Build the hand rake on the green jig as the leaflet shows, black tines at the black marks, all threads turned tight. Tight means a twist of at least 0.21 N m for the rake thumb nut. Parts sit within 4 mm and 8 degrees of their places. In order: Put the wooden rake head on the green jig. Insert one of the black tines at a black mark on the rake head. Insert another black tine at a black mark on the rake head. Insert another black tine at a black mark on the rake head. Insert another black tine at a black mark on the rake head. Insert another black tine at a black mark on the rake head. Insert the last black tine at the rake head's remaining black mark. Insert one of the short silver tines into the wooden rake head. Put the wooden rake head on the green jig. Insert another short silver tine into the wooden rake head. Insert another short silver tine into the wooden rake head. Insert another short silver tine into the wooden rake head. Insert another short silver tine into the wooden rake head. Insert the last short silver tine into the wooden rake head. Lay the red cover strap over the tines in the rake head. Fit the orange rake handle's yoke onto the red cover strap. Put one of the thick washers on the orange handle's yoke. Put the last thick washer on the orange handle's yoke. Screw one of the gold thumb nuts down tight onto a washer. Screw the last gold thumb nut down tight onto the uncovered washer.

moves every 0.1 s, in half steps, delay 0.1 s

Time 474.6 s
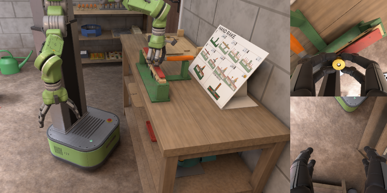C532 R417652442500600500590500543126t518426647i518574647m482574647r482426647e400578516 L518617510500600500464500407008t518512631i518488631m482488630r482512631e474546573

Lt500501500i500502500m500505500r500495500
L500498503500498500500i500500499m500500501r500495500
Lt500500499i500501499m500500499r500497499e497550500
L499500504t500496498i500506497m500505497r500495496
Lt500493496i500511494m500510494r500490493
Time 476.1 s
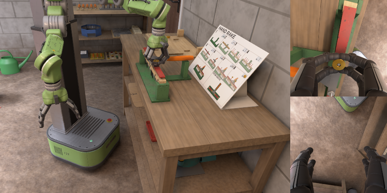C532 R417652442500600500590500543126t518426647i518574647m482574647r482426647e400578516 L518617510500600500404500472000t518507629i518495629m482494629r482506630e474551573

L498498503500616500500
L498498503499616502500
L498498503499616502500
L499498504500616500500
L499498504500616500500
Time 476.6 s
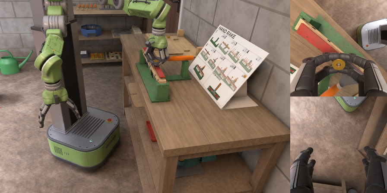C532 R417652442500600500590500543126t518426647i518574647m482574647r482426647e400578516 L518617510500600500427500569000t518506629i518495629m482494630r482506630e474555573

L499498504500616500500
L499498504500616500500
L499498504500616500500
L499498504500616500500
L499498504500614500500
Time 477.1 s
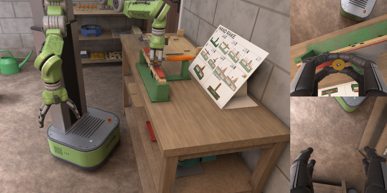C532 R417652442500600500590500543126t518426647i518574647m482574647r482426647e400578516 L518617510500600501522499597000t518506629i518495629m482494630r482506630e474559573

L499498504500614500500
L498498503500616500500
L499498504500616500500
L499498504500616500500
L499498504500616500500
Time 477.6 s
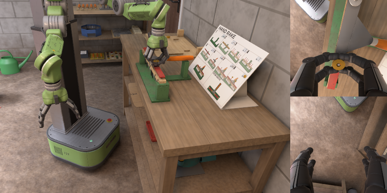C532 R417652442500600500590500543126t518426647i518574647m482574647r482426647e400578516 L518617510500600500595499531000t518506629i518495629m482494630r482506630e474562572

L499498504500616500500
L500498503500614500500
L500498503500614500500
L499498504500616500500
L500498503499612502500m500511493
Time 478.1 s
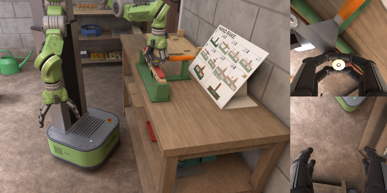C532 R417652442500600500590500543126t518426647i518574647m482574647r482426647e400578516 L518617510500600500576500435000t518506629i518495629m482494630r482506630e474565572

L500498503500594500500t500497498i500506496m500507496r500493496
L499498504500564500500t500503500i500497499m500498499r500502499
L499498504500514500500t500507501i500491501m500492501r500508501
L500498503500466500500t500508501i500490501m500491501r500509501
L499498502498426499500t500507501i500490501m500491501r500509501
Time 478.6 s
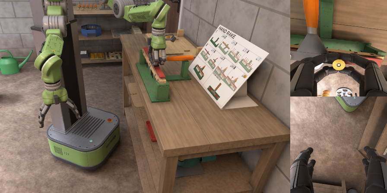C532 R417652442500600500590500543126t518426647i518574647m482574647r482426647e400578516 L518617510500600500533500406004t518511630i518491629m482490630r482509630e474566572

L498498503498400499500t500503501i500493501m500494501r500506501
L498498503500390500500i500499500m500498500
L499498502500388500500t500499500m500501500r500499500
L499498502500388500500i500502500
L498498503500388500500
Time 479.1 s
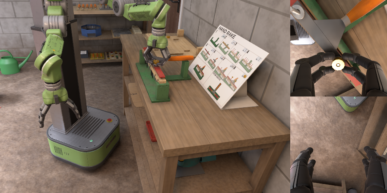C532 R417652442500600500590500543126t518426647i518574647m482574647r482426647e400578516 L519617510500600500594500467015t518515631i518484630m482484631r482516631e474563572

L498498503500388500500
L498498503500386500500
L498498503498386499500
L498498503498388499500
L498498503500388500500
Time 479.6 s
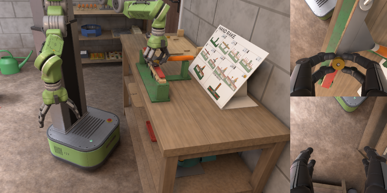C532 R417652442500600500590500543126t518426647i518574647m482574647r482426647e400578516 L518617510501600500578499563014t518515631i518485630m482485630r482515631e473559573

L499498502500388500500
L500498503500388500500
L499500504500388500500
L500498503498388499500
L498496503498388499500
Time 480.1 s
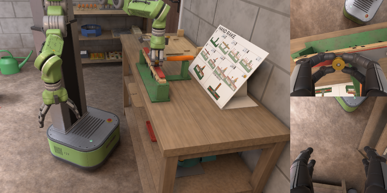C532 R417652442500600500590500543126t518426647i518574647m482574647r482426647e400578516 L519617510500600501489499599014t518515631i518485630m482485630r482515631e474554572

L498498503500388500500
L498498503500386500500
L499498502500388500500
L498498503498388499500
L499498504498388499500
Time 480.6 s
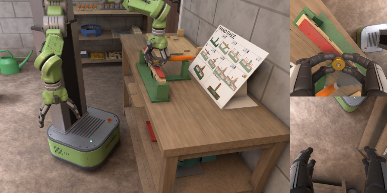C532 R417652442500600500590500543126t518426647i518574647m482574647r482426647e400578516 L518617510500600501410499544014t518515631i518485630m482485630r482515631e474548572

L499498504500388500500
L498498503500388500500
L499498502500388500500
L499498502498388499500
L498498503500390500500t500498500i500502500m500503500r500497500
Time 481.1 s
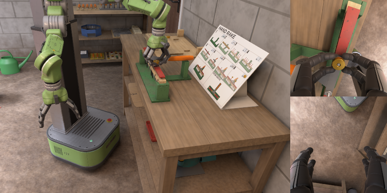C532 R417652442500600500590500543126t518426647i518574647m482574647r482426647e400578516 L518617510499600500415500447014t518515631i518485630m482485630r482515631e474546572

L498498503500410500500t500496500i500505500m500505500r500495500
L498498503500434500500t500496500r500495500
L499498504500464500500t500496500i500505500m500505500r500495500
L499498504500486500500t500496500i500505500m500505500r500495500
Lt500496500i500505500m500505500r500495500
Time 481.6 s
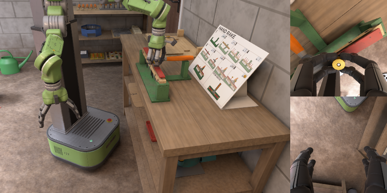C532 R417652442500600500590500543126t518426647i518574647m482574647r482426647e400578516 L518617510499600500460500408005t518510631i518490631m482490631r482510631e474547573

Lt500496500i500505500m500505500r500494500
L499500502500504500500t500495499i500505499r500495499
L499500502500522500500t500494496i500510494m500510494r500489493
L498500503500546500500t500487490i500521485m500521484r500479484
L499500504498574499500t500481484i500529475m500529474r500471474
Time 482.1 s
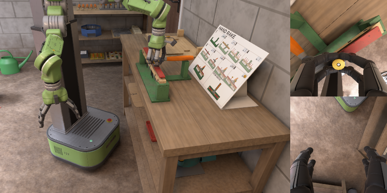C532 R417652442500600500590500543126t518426647i518574647m482574647r482426647e400578516 L518617510500600500451500413000t519506631i518494631m482494631r482506631e474547572

L499498502498596499500t500481484i500528475m500529474r500471474
L499496502500608500500t500483487i500525479m500526478r500474478
L499496502500610500500t500482485i500528476m500528475r500471475
L498496503499610502500i500528475r500471474
L498496503499610502500t499481484m500528474
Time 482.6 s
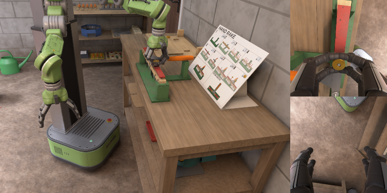C532 R417652442500600500590500543126t518426647i518574647m482574647r482426647e400578516 L519618510500600500402500482000t519504630i518496630m482496630r482505630e474550573

L498498503500610500500t499483487i500526479m500526478r500473478
L498498503498610499500t499484487i500525479m500525479r500474479
L499498504500610500500t500486488i500523481m500523481r500476481
L499498504500610500500t500488491i500519486m500520486r500480486
L499498504500610500500i500520485m500520485r500479485
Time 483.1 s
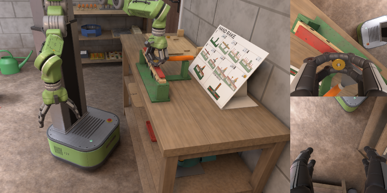C532 R417652442500600500590500543126t518426647i518574647m482574647r482426647e400578516 L518617510500600500431499572000t519504630i518496630m482496630r482505631e474555573

L498498503500610500500
L499498504500610500500i500519486m500519486r500480486
L499498504500610500500t500489491r500481486
L499498504500610500500
L499498504500604500500
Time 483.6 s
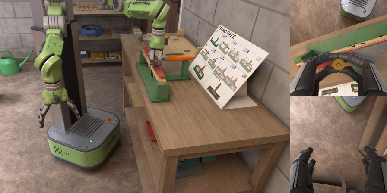C532 R417652442500600500590500543126t518426647i518574647m482574647r482426647e400578516 L518617510500600501522499598000t519504630i518496630m482496631r482505631e474558573

L499498504500582500500t499488491
L499498504500558500500
L499498504500546500500
L500498503500540500500t500489491
L500498503500530500500
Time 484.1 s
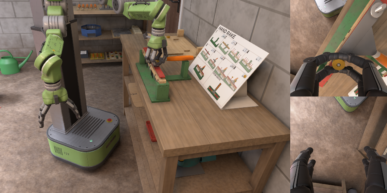C532 R417652442500600500590500543126t518426647i518574647m482574647r482426647e400578516 L518618510500600500574499567000t519504630i518496631m482496631r482505631e474561573

L499498504500520500500
L499498504500514500500
L499498504500514500500
L499498504500514500500
L499498504500514500500
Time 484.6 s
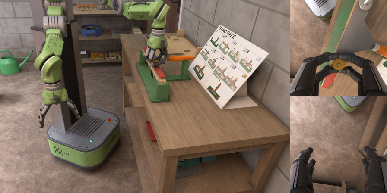C532 R417652442500600500590500543126t518426647i518574647m482574647r482426647e400578516 L518618510500600501585499553000t519504630i518496630m482496631r482505631e473561572

L499498504499512502500
L500498503499512502500
L500498503500514500500
L499498504498514499500
L499498504498514499500
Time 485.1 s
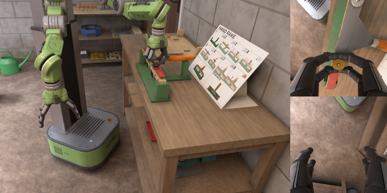C532 R417652442500600500590500543126t518426647i518574647m482574647r482426647e400577516 L518618510500600501591500542000t519504630i518496630m482496631r482505631e474561572

L500498503500514500500
L499498504500524500500
L499498504500534500500
L500498503500540500500
L500498503500542500500
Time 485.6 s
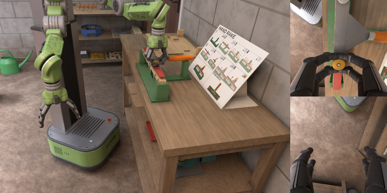C532 R417652442500600500590500543126t518426647i518574647m482574647r482426647e400578516 L518618510500600500598499521000t519504630i518496630m482496631r482505631e474562573

L499498504500542500500
L500498503500542500500
L500498503500542500500
L499498504500540500500
L500498503500530500500i500518487m500518487
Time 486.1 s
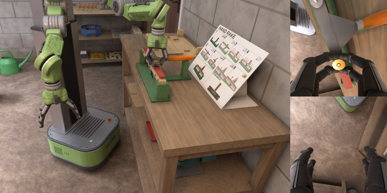C532 R417652442500600500590500543126t518426647i518574647m482574647r482426647e400578516 L518618510501600500599500484000t519504630i518496630m482496631r482505631e474563572

L500498503500520500500t500489492r500481487
L500498503499516502500i500517488m500517488r500482487
L500498503499514502500t500491494i500515490m500514490r500484490
L499498504500514500500t499493495i500513492m500512492r500487492
L499498504500514500500t499495495i500511493m500510493r500489493
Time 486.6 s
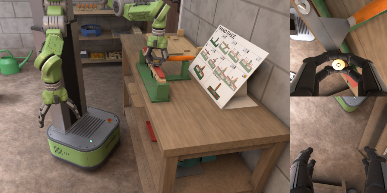C532 R417652442500600500590500543126t518426647i518574647m482574647r482426647e400578516 L518617510500600500594500467000t519503631i518495631m482496631r482505631e474564572

L499498504500514500500t500496496i500510494m500509494r500490494
L498498503500514500500t500494495i500512493m500510493r500488493
L498498503500514500500t500492494i500515491m500513491r500485490
L500498503500516500500
L498498503500500500500t499481483i500531473m500529473r500468472
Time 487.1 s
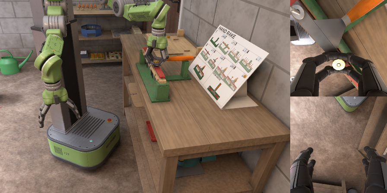C532 R417652442500600500590500543126t518426647i518574647m482574647r482426647e400578516 L518618510500600500590500456000t519503631i518494631m482497631r482506631e474564572

hold
Lt500497497i500509495m500506495r500491495
Lt500502500i500501500m500499500r500499500
Lt500501499i500502499m500501499r500497499
Lt500492494i500515491m500513491r500484490
Lt500485488i500524482m500522482r500475481
L500500503500508500500t499486489i500521484m500520484r500477483
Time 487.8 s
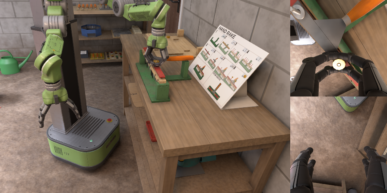C532 R417652442500600500590500543126t518426647i518574647m482574647r482426647e400578516 L518617510500600500590500457000t519504631i518494631m482496631r482507632e474564572

L500498503500516500500t499492494i500514491m500512491r500485491
L498498503500520500500t499495496i500511494m500509494r500488494
L498498503500520500500t500481482i500531472m500529472r500468471
L498498503500516500500
hold
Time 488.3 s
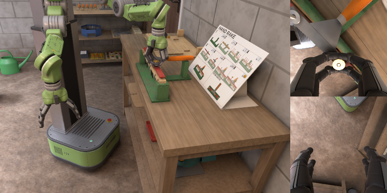C532 R417652442500600500590500543126t518426647i518574647m482574647r482426647e400578516 L518618510500600501585500447000t519502631i518494631m482497631r482506631e474564572

hold
L500498503498504499500
L500498503498510499500
L499498504500512500500i500532472
L500498503500512500500
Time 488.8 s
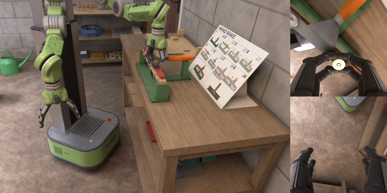C532 R417652442500600500590500543126t518426647i518574647m482574647r482426647e400578516 L518617510500600500582500442000t519502631i518494631m482498631r482506631e474565572

L500498503500508500500
hold
hold
Lt499485485i500529476m500525476r500470475
Lt499497494i500514488m500510488r500485488
Lt499512500i500494498m500490498r500506498
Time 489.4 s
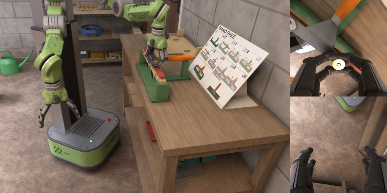C532 R417652442500600500590500543126t518426647i518574647m482574647r482426647e400578516 L518617510500600500579500438000t519502631i518494631m482498631r482506631e474564572

Lt499518500i500486500m500482500r500513500
Lt500518501i500485501m500480501r500514501
L498496503t500514501i500487501m500481501r500513501
Lt500504500i500495500m500490500r500505500
Li500499500m500499500r500501500
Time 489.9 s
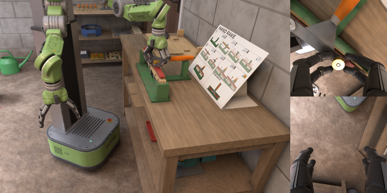C532 R417652442500600500590500543126t518426647i518574647m482574647r482426647e400577516 L519617510500600500578500438027t519522631i518479630m482478630r482521631e474564572

Lt500498500m500503501
Li500501500
L498488503500494500500m500503500r500499500
L499466504500484500500
L501454513500474500500m500501500
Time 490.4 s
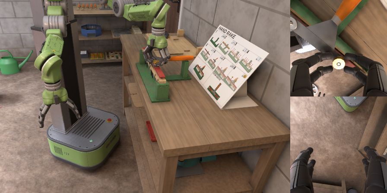C532 R417652442500600500590500543126t518426647i518574647m482574647r482426647e400578516 L518616510500600500580500440025t518520631i518479630m482479631r482520631e474564572

L501454526500470500500
L505470548500466500500
L512482573500458500500
L516496598499450502500
L517498609499442502500
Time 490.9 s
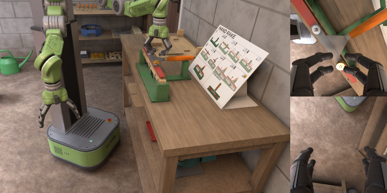C532 R417652442500600500590500543126t518426647i518574647m482574647r482426647e400578516 L520608521501600500595499468025t518520631i518480630m482480631r482520631e473564578

L520500616502438501500
L520500616502438501500
L517500616502440501500e484494570
Re501502498 L517500616502440501500e482488566
L520500616502438501500
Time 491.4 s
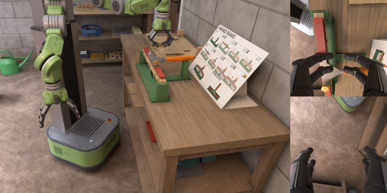C532 R417652442500600500590500543126t518426647i518574647m482574647r482426647e400577516 L525607550501600499598500522025t518520631i518480630m482480631r482520631e469567597

L519504617502438501500
L520498616502438501500
L518502615502438501500
L518506615502438501500
L518508615500438500500e491512540
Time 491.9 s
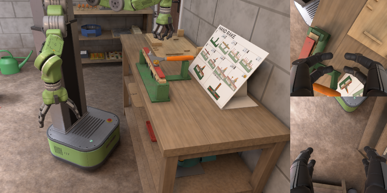C532 R417652442500600500590500543126t518426647i518574647m482574647r482426647e400578516 L530608579500600500571500570025t518520631i518480630m482480631r482520631e465566612

L518510615500440500500e496522536
L518514615502440501500
L519514613503440500500
L518516612503438500500
L517518613503438500500
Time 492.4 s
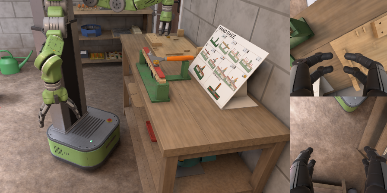C532 R417652442500600500590500543126t518426647i518574647m482574647r482426647e400579516 L536612608500600500524500597025t518520631i518480630m482480631r482520631e463569623

L517516613500440500500
L518516612500440500500
L518516612501438498500
L518518612503438500500
L518516612503440500500
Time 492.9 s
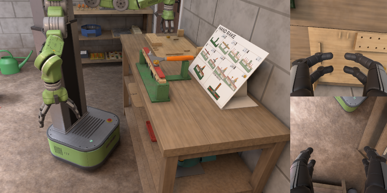C532 R417652442500600500590500543126t518426647i518574647m482574647r482426647e400579516 L540616638500600499468500595025t518520631i518480630m482480631r482520631e465569631

L518516612501440498500
Re501488498 L518516612501440498500e514502522
L518516612501438498500e533500543
L518516612501438498500e538494547
L518518612503440500500
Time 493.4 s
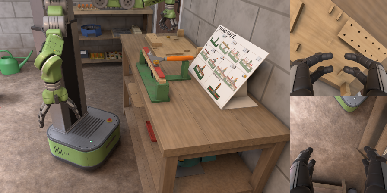C532 R417652442500600500590500543126t518426647i518574647m482574647r482426647e400578516 L545621667500600499423500564025t518520631i518480630m482480631r482520631e472569642

L521516611503440500500
L519516607501442498500
Re500498500 L516516601501444498500e537488554
L513522584501454498500
L511534560501470498500
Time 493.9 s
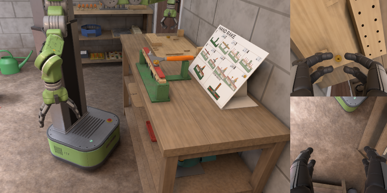C532 R417652442500600500590500543126t518426647i518574647m482574647r482426647e400578516 L550626694499600499401499517025t518520631i518480630m482480631r482520631e482564656

L505544534504486498500
L503550512504496498500
L500542500
L500528497
L500516497
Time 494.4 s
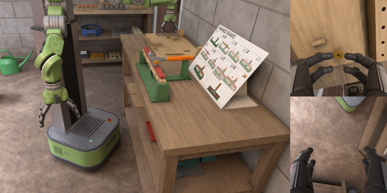C532 R417652442500600500590500543126t518426647i518574647m482574647r482426647e400578516 L551637701499600500400499507025t518520631i518480630m482480631r482520631e486566661

hold
L498500499500500500500
hold
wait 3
L498498496
hold
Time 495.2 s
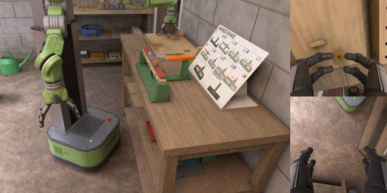C532 R417652442500600500590500543126t518426647i518574647m482574647r482426647e400578516 L551639701500600500400500507025t518520631i518480630m482480631r482520631e486567661

hold
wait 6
L496510499
L496522499
L497528500
L499524502
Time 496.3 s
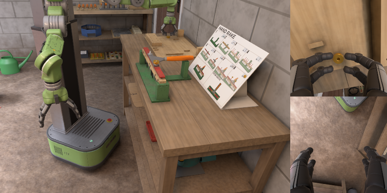C532 R417652442500600500590500543126t518426647i518574647m482574647r482426647e400578516 L551641700499600500400499507025t518520631i518480630m482480631r482520631e486568661

L498520499
L497514498t500498500i500502500m500503500r500497500
L498506499500500497500t500495500i500505500m500505500r500495500
L497502500m500505500r500495500
L497500500t500496500i500505500m500505500r500495500
